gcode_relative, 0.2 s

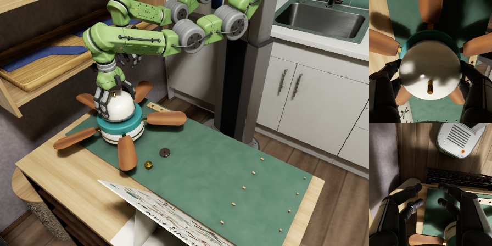R 463 -156 138, 0 0 -100, -45 89 0, 31, tips 18 -24 146, 18 23 146, -18 23 146, -18 -23 146. L 651 108 163, 0 0 -100, -96 -27 0, 109, tips 19 62 147, 18 -63 147, -18 -62 147, -18 62 147. Base. Camera 888 878 786, -41 -59 -69, -81 59 -3

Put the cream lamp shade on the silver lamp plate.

T1 G91 G1 X0.0 Y0.0 Z0.0 A0.0 B0.0 C0.0 S31.2
T2 G91 G1 X0.0 Y0.0 Z0.0 A0.0 B0.0 C0.0 S113.6
T2 M100 (thumb) 0.0 5.9 -0.7
T2 M100 (index) 0.0 -8.1 -1.4
T2 M100 (middle) 0.0 -8.1 -1.4
T2 M100 (ring) 0.0 9.1 -1.1
